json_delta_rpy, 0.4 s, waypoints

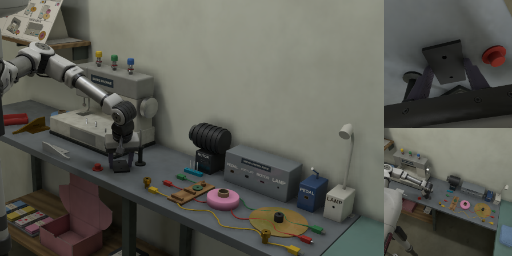R 651 -187 16, 25 22 -94, -65 76 0, 55. Base. Camera -691 -1049 708, 86 38 -33, 42 -91 5

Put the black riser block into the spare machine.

{"arm": {"position": {"x": -2.2, "y": 1.4, "z": 12.6}, "rotation": {"roll": 0.0, "pitch": 0.0, "yaw": 0.2}, "grip": 0.45}, "base": {"forward": 0.0, "left": 0.1, "turn_left": 0.0}}
